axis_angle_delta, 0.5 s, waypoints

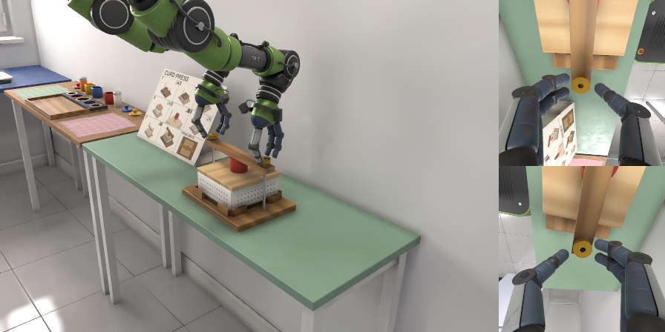R 629 -126 193, 6 2 -100, 96 28 6, 38, tips 0 -28 145, 12 27 147, -12 27 147. L 629 121 193, 7 0 -100, -100 6 -6, 37, tips 0 28 146, 12 -26 147, -12 -26 147. Base. Camera -99 -971 631, 57 72 -39, 79 -62 1

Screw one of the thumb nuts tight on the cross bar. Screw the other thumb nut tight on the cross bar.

right position: 0.0 0.0 0.2; rotation: -0.02 0.01 1.00 75.2; gripper: 3.9; thumb: 0.0 0.0 0.0; index: 0.0 0.1 0.0; middle: 0.0 0.0 0.0
left position: 0.0 0.0 0.1; rotation: -0.02 0.02 1.00 74.6; gripper: 3.8; thumb: 0.0 0.1 0.0; index: 0.0 0.0 0.0; middle: 0.0 -0.1 0.0
base: 0.0 0.0 0.0
